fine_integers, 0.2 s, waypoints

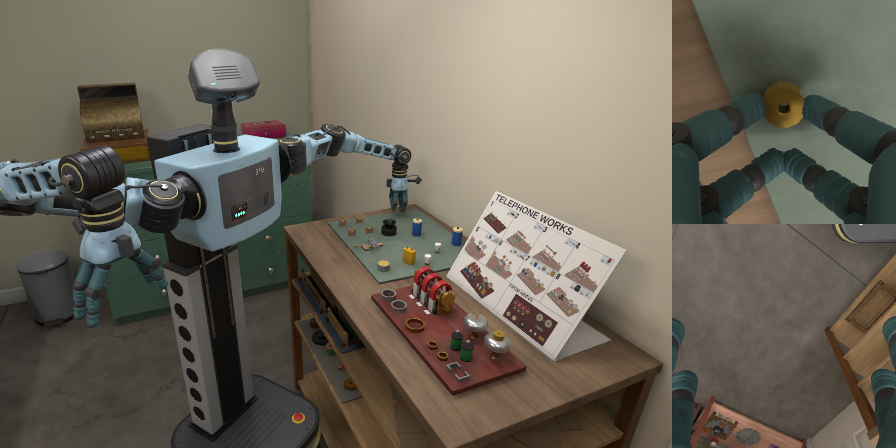R 250 -458 312, -1 1 -100, 0 100 1, 112, tips 19 -66 131, 19 66 131, -19 66 131, -19 -66 131. L 198 752 42, 0 0 -100, 62 -78 0, 18, tips 18 17 130, 19 -18 130, -19 -6 127, -19 6 127. Base. Camera 907 -804 735, -50 77 -41, 84 54 -1
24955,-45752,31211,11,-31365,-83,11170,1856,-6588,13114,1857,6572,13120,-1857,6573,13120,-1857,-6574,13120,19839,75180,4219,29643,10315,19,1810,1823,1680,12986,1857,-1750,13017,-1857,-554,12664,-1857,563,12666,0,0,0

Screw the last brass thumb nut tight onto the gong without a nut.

24910,-45807,31195,12,-31372,-101,11170,1856,-6583,13116,1857,6567,13123,-1857,6567,13123,-1857,-6567,13123,22323,70993,7277,29637,10318,30,327,1825,185,12388,1857,631,11946,-1857,568,12084,-1857,-560,12087,10,-6,1
